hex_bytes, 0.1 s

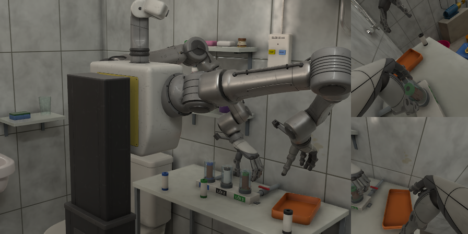R 425 464 1481, -21 92 32, 79 -3 62, 104, tips 9 -10 133, 25 112 135, 7 113 135, -11 113 131. L 296 574 1714, 0 100 0, -75 0 66, 57, tips 13 -14 134, 25 -87 136, 6 -87 136, -11 -87 131. Base. Camera 1458, 0 19 98, 100 -1 0

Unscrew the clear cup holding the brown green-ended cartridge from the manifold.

8008008008008008000008008008008008008008008008008008008008008008008008008008118087DA80080082580080082C800800827800800800800
